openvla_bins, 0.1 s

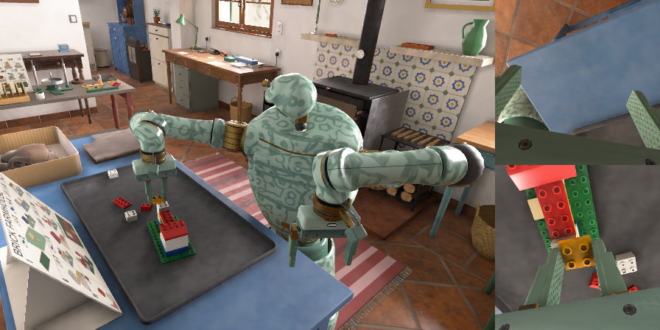R -264 94 958, -5 89 45, -89 17 -43, 31. L 151 196 683, -5 89 45, -99 -1 -10, 110. Base. Camera 664, 4 -89 -46

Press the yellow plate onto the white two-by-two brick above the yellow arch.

129 129 132 128 128 128 1 128 128 128 128 128 128 255 128 128 128
